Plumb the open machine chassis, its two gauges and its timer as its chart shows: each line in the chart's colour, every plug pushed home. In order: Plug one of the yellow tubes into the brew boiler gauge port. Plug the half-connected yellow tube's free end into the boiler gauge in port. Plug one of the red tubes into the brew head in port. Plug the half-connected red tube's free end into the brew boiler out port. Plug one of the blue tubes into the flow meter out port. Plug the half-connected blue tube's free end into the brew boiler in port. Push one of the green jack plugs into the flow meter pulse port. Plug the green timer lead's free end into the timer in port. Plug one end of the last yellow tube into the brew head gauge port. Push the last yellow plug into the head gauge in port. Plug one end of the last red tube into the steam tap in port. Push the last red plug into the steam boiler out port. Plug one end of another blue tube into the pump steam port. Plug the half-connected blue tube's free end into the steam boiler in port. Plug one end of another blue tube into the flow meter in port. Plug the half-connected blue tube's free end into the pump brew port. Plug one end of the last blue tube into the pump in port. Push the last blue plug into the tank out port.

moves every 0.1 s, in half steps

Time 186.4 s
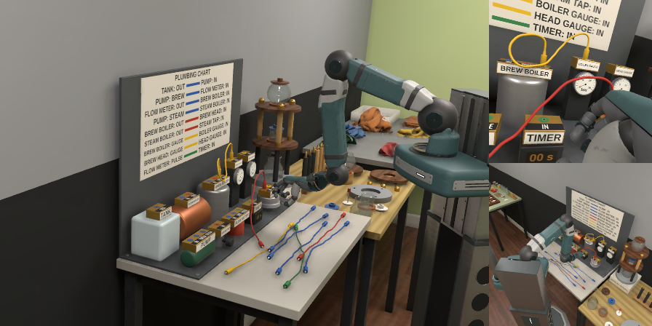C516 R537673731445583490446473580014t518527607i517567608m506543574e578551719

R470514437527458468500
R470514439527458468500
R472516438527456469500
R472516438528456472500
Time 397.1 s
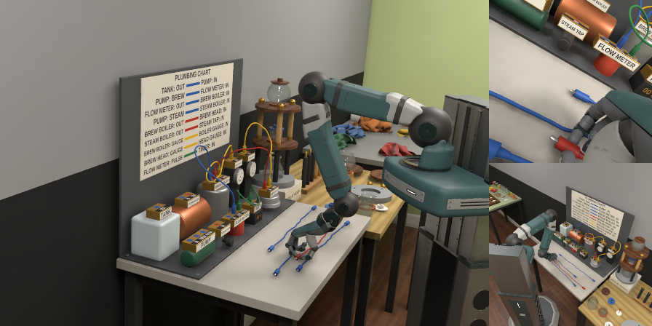C516 R553697670489599487421499561002t518535606i518559607m506544569e554564676

Rm500500497
Rm500500497
R501498498t500506497i501493497m500500497
R501486498t502513493i503487493m500501498
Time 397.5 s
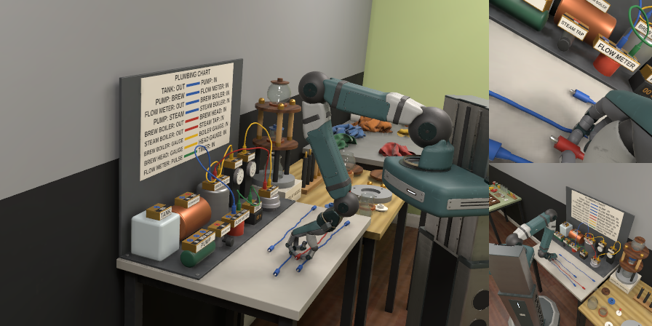C516 R553697670489599487421500561001t518535605i519559607m506544565e554564676

R499472497502498501500t502519489i504481489
R492460493506490502500i502482488m500501499
R484458485512482502500t503520488i500482488m500500499
R476464478518472505500
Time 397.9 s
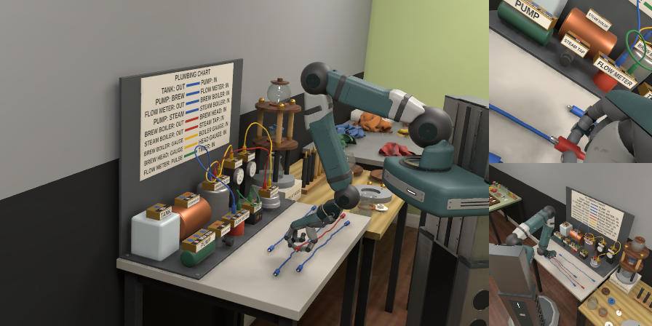C516 R551689668489599491416495554000t516536605i519558607m506545564e555557673

R473470470523464507500m500500499
R469476464527458508500
R464480460531454510500
R463482458534454511500
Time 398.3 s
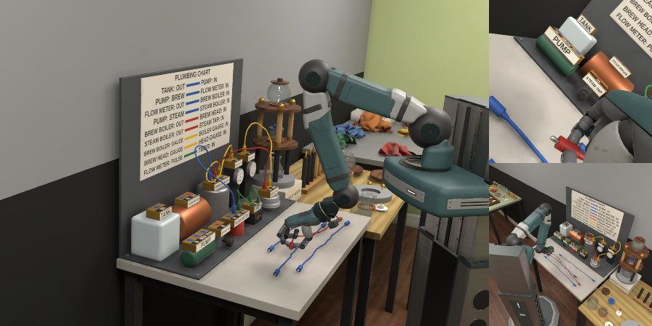C516 R544684662483598508404482523000t517536605i519558607m506545563e552554664

R463482458536454512500
R463482458536456514500
R462482460537458514500
R459480467539460517500
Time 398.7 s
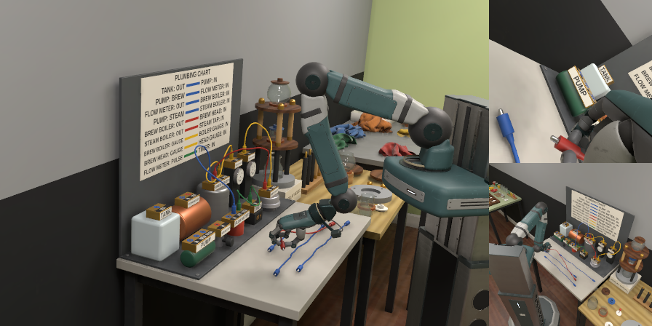C516 R536680655469592526405472487000t517536605i519558607m506545563e550555654

R457480477542464518500
R455480494544468519500
R454478508548474520500
R450478530550480519500
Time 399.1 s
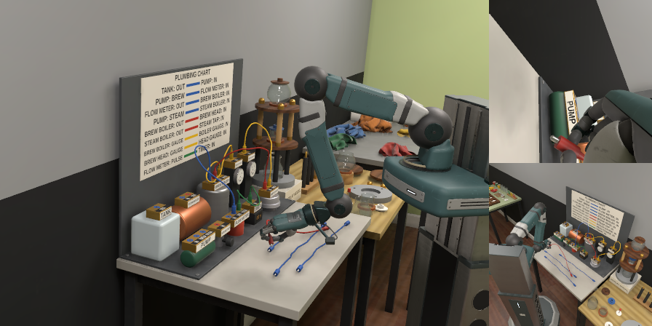C516 R526675655450574545415469457000t517536605i519558607m506545563e548557650

R447478548552488520500
R447476561554492521500
R447476565555496519500
R445478567556498517500
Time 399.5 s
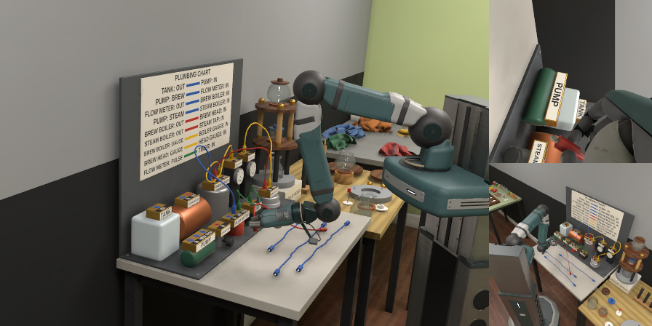C516 R514669668440545566421478442000t517536605i519558607m506545563e548561655

R439480564554500514500
R432486560547502511500
R428490554535502509500
R424494542519502505500
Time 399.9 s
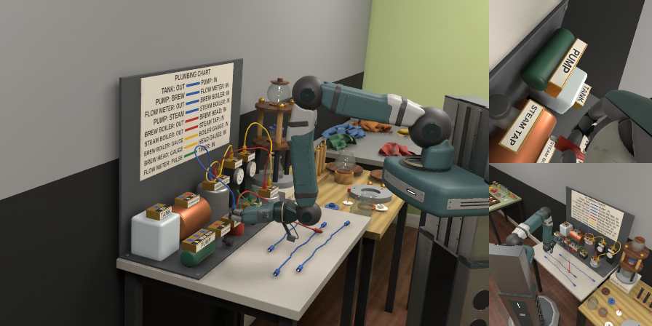C516 R499665681438519576422490438000t517536605i519558607m506545563e548565660

R427500530508502501500
R436502521
R450504513500500500500
R467510507
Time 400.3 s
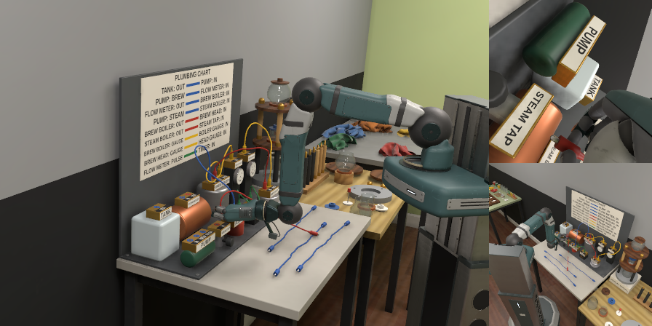C516 R487666685438517577421491439000t517536605i519558607m506545563e548566662

R481514504
R493510502
Rt502519489i504481487
hold
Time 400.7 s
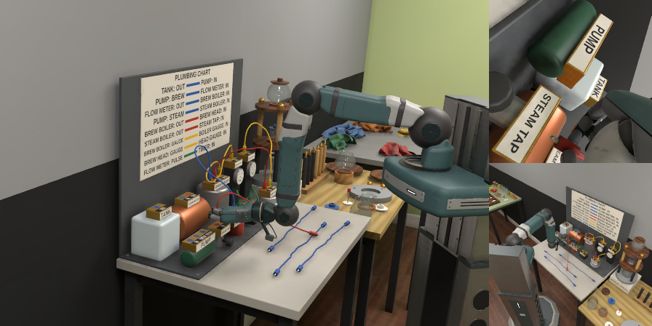C516 R486667686438517577421491439000t517536605i519558607m506545563e548569662

hold
hold
hold
hold
R495490492500498500500
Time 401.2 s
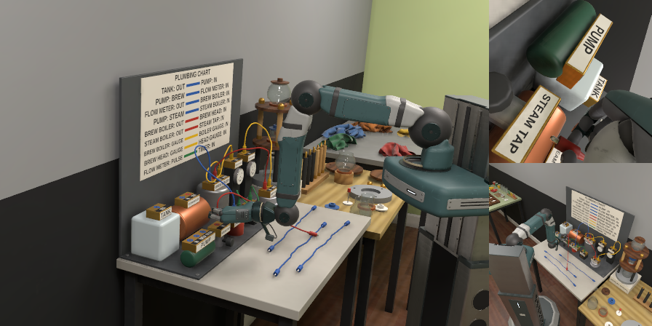C516 R486667685438517577421491439000t517536605i518558608m506545563e548568662

R489478485500496500500
R483464476500494500500
R480456469500494500500
R477450465500492500500
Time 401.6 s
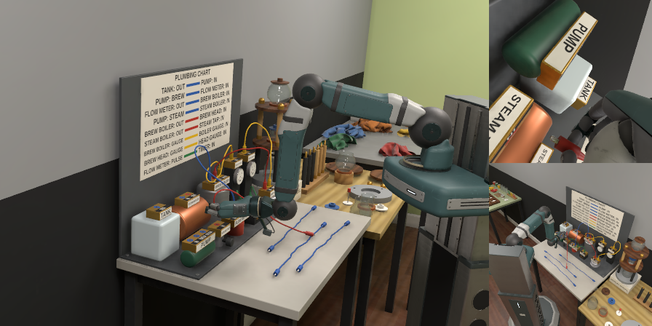C516 R483661681436517575423491436000t517536605i518558608m506545563e549562659

R480454469500494500500
R495484492501498503500
R511520515502504505500
R521540529502506505500
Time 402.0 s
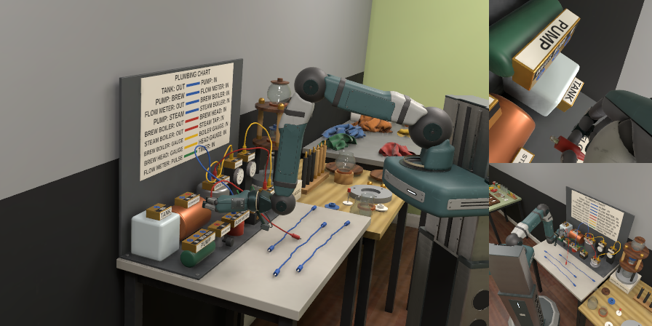C516 R481657679434515574425490435000t517536605i518558608m506545563e549560657

R521540529502506505500
R519532524501506503500
R513526518501504503500
R508524514
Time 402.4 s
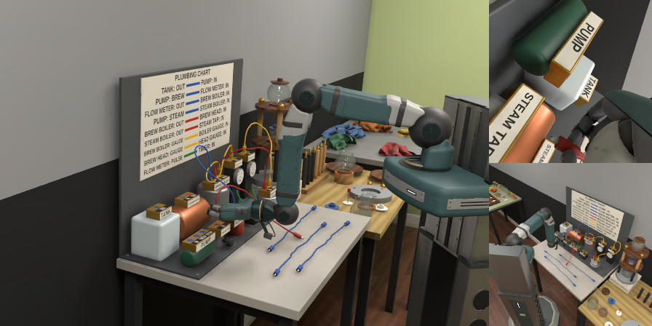C516 R485664684437513576423489438000t517536605i518558608m506545563e548568661

R505524510500502500500
R503520508
R502518505
R501512503
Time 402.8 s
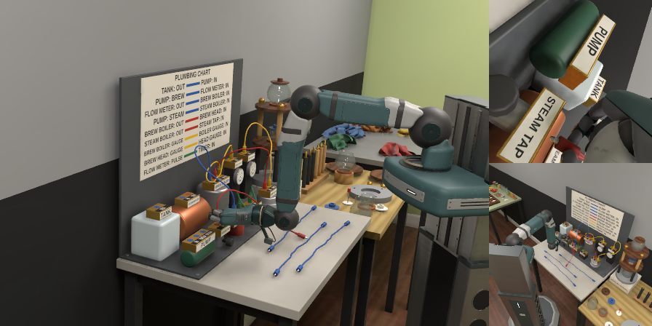C516 R486668686438513577422489439000t517536605i518558608m506545563e548572662

R502504501500500500500
hold
hold
R500502500t503522486i505478483
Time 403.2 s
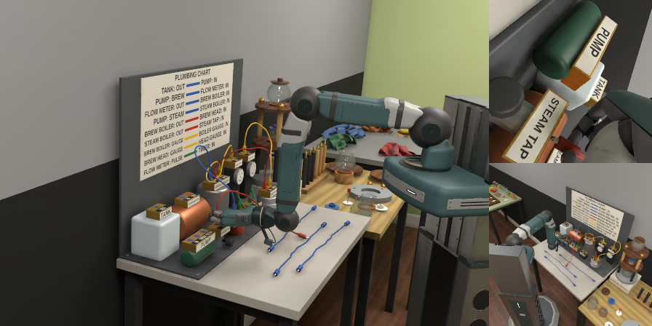C516 R486669686438513577422489439000t517536605i518558608m506545563e548573662

R500504500499500502500t504525483i506476480
hold
Ri506475480
R500498500
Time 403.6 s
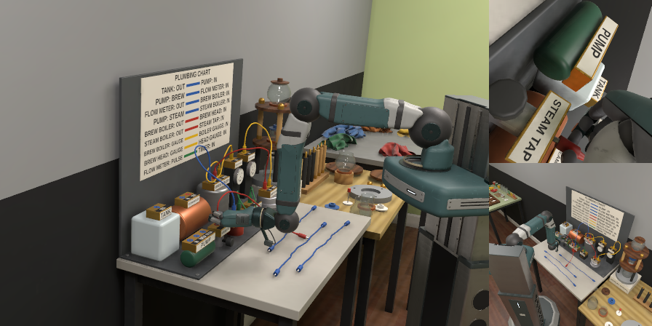C516 R486670686438512577422488439000t517536605i519558608m506545563e548574662

hold
hold
R500500500503500499500
R500502500506500496500
R500506500
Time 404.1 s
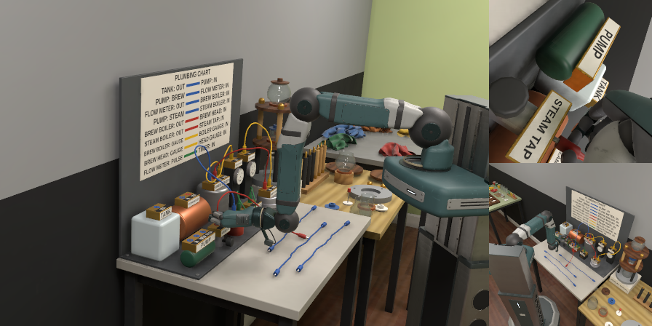C516 R486670686438512577422491438000t517536605i518558608m506545563e548574662

R500510500
R502512501501500498500
R504514501
R505516504
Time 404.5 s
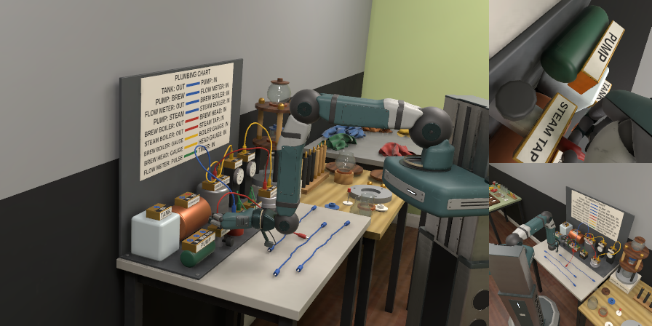C516 R486671686438511577422492438000t516537605i518558608m506545563e547575662

R505520504
R507524505
R507528503499500497500
R507532503t507524483i506475481
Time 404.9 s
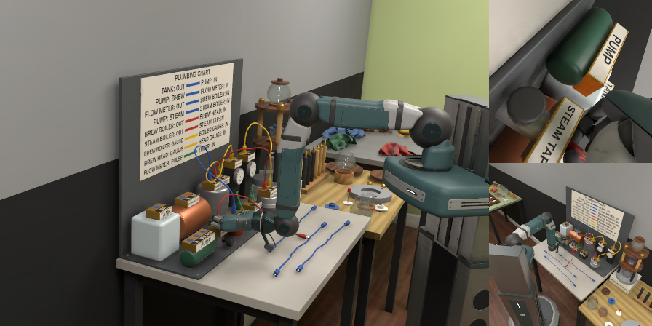C516 R486674686438512578421491439000t514538604i518559608m506545563e547577662

R509530505501502498500
R509526505
hold
hold
hold
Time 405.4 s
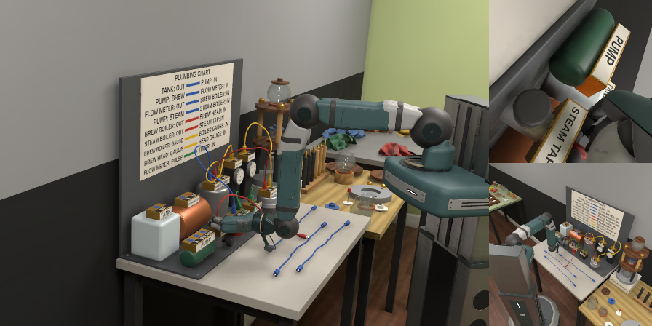C516 R486674686438511578421490439000t513539604i518560608m506545563e547579663

R504514501501500496500
R501504498
R500498496
R498494495503498499500
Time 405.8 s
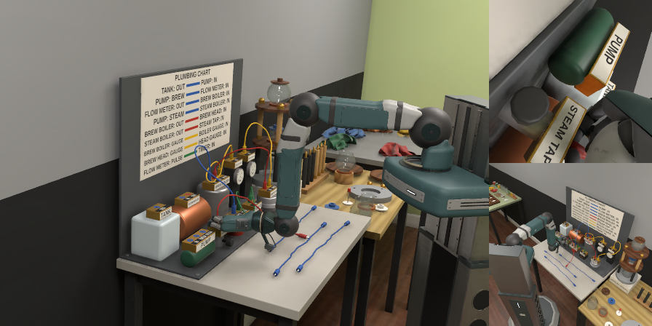C516 R486674686438512578421491439000t515539604i518560608m506545563e547577662

R498494495
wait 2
Rt504519488i504480487
Rt501507496i501492496
Rt500499500i500501500
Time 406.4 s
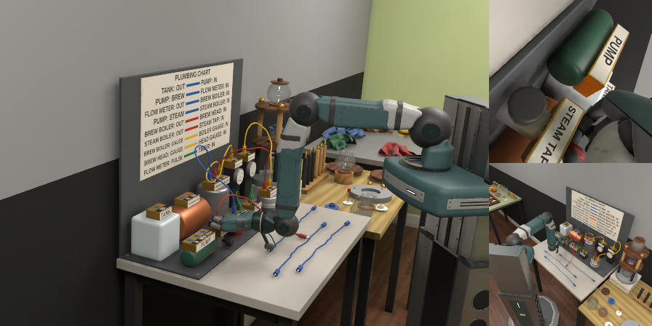C516 R486673686438512578422492438000t515537605i518559608m506545563e547577662

Rt501497500i500503500
Rt501496500i500505500
Rt500491501i499508499m500499505
Rt501490502m500498507
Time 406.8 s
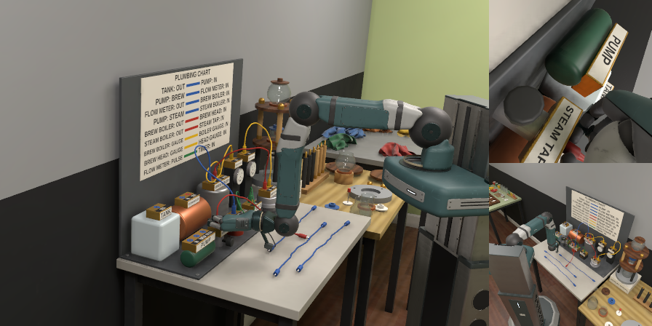C516 R486673686438511577422492438008t516531605i518564608m506544564e547577662

Rt501495501i499503500m500498508
Rm500500506
Rm500501504
R501500498t500501500
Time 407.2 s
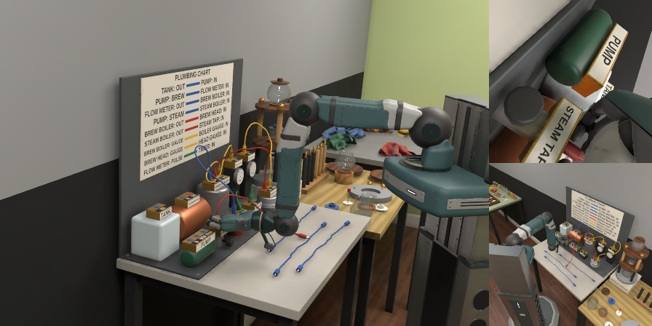C516 R486673686438511577422492438014t517526606i517567608m506543573e547577662

R509498488500498500500
R518496481m500500501
R528492478500496500500
R536490477
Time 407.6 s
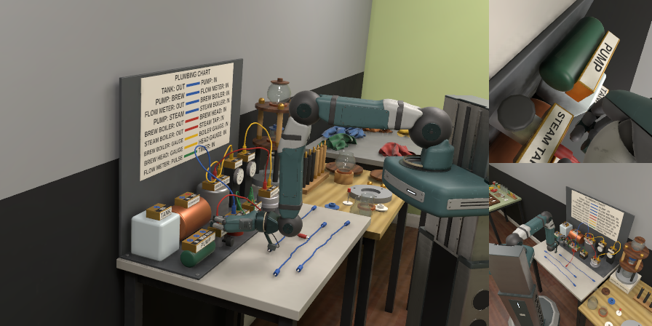C516 R489672682437512576423492437014t517527606i517567608m506544574e547575661

R553488478
R571484478499498497500
R586484483501500485500
R593486493504502472500
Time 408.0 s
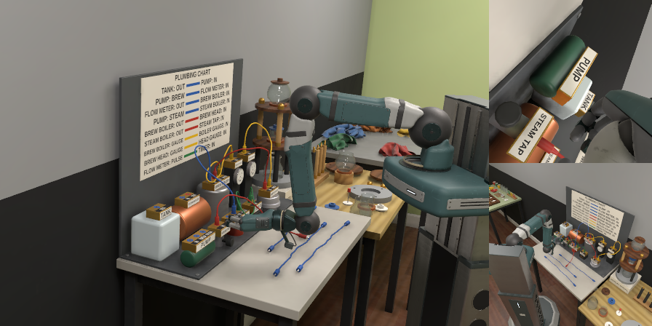C516 R503669678436515576423495436014t517527606i517567608m506544574e547571660

R581494507506502455500
R563502520505502446500
R547508529503502441500
R540508530501500441500
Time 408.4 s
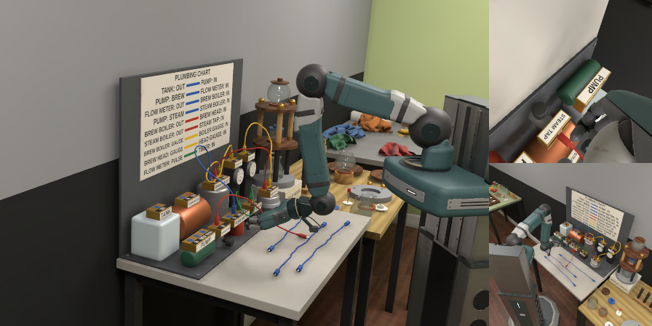C516 R517670680445533577426524437014t517527606i517567608m506544574e552555662

R535508531501498441500
R535510531499498440500
R535510531495496440500
R535508531492496441500
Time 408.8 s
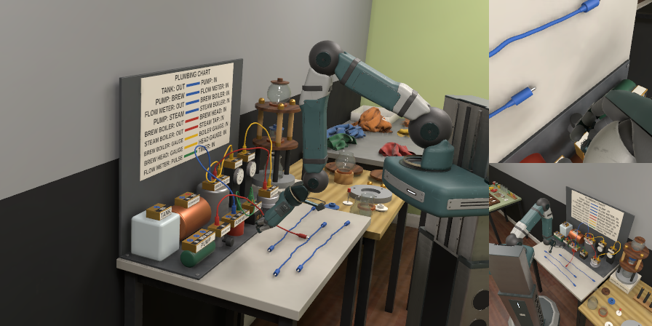C516 R525673686462553576444552436014t517527606i517567608m506544574e559539665

R535510532491494441500
R535510532488494442500
R532510534485492443500
R532510534483492444500
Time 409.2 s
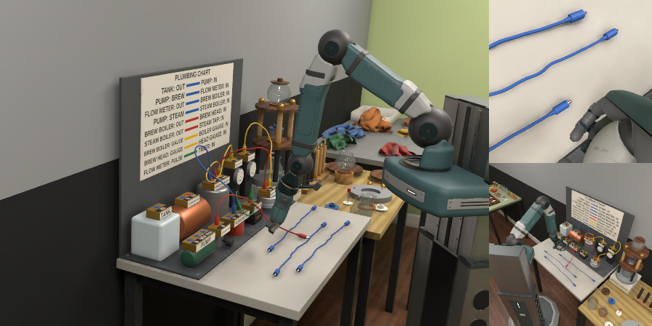C516 R533675692483570570471564429014t517527606i517567608m506544574e565533669

R534512534479492443500
R534514534476492444500
R532514534473492447500
R532514534470494450500
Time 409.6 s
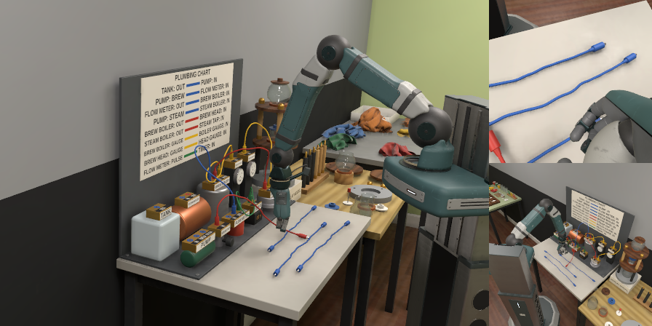C516 R541678698509582557501557418014t517527606i517567608m506544574e565538676

R535514532467494451500
R533514532465494452500
R534518530462494453500
R532520529461496457500
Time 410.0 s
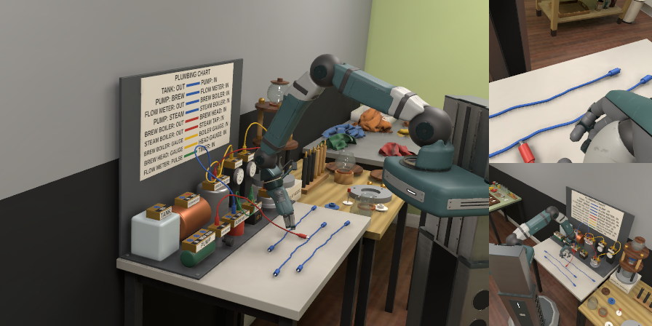C516 R549681705535586537520531407014t517527606i517567608m506544574e562554685

R529522526466498466500
R523524519472498472500
R517528513478500479500
R512532509482500485500
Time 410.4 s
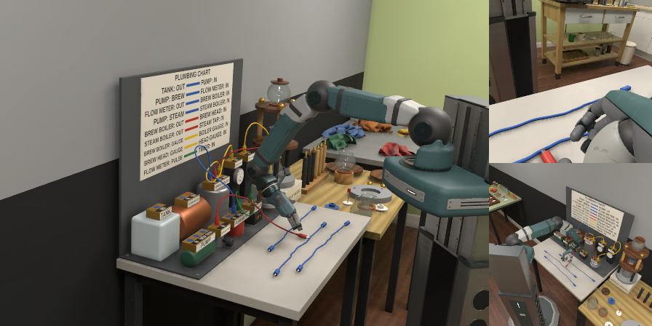C516 R555686709552583518525506403014t517527606i517567608m506544574e562574692

R507532505490500492500
R503526499
R499514497
R499504497500500500500
